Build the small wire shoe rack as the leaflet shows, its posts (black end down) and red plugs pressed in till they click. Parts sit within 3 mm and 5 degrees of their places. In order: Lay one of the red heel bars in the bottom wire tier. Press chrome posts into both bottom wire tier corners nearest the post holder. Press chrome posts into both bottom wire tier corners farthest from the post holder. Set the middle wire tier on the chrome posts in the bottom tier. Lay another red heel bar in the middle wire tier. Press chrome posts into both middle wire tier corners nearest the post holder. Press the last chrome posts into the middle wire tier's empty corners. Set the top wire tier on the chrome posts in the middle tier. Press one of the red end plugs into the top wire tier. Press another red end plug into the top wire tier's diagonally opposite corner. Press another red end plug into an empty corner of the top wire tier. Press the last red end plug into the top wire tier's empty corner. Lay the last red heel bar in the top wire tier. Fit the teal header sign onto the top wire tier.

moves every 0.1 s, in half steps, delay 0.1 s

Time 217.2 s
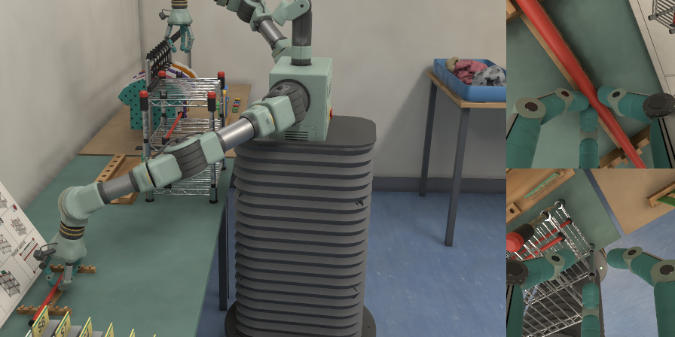C520 R434595840500600500590500543036t500474647i522513647m477513647e502557843 L382702591470596502405470504007t500516646i506493643m493493643e464624610

hold
hold
hold
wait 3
L504474501
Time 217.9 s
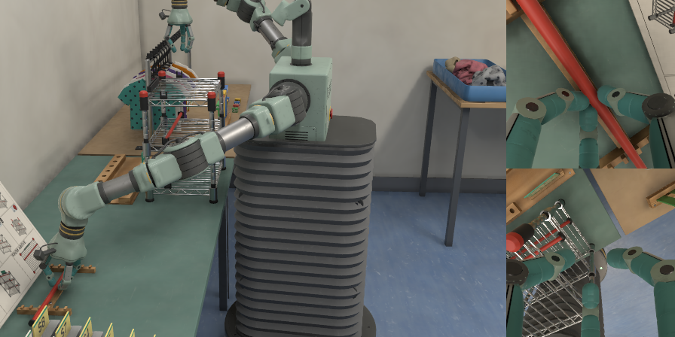C520 R434595840500600500590500543036t500474647i522513647m477513647e502557843 L382702591470596502405470504007t500516646i506493643m493493643e464624610

L504448501
L504414501
L504390503
L504368503
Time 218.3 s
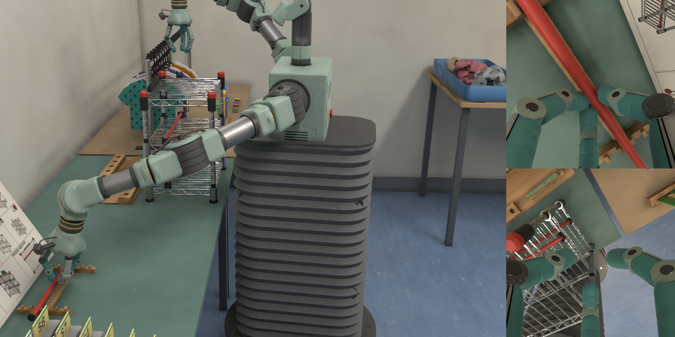C520 R434595840500600500590500543036t500474647i522513647m477513647e502557843 L382696591470596502405470504007t500516646i506493644m493494643e466621608

L504356503
L502350502
L502350502
L502348502
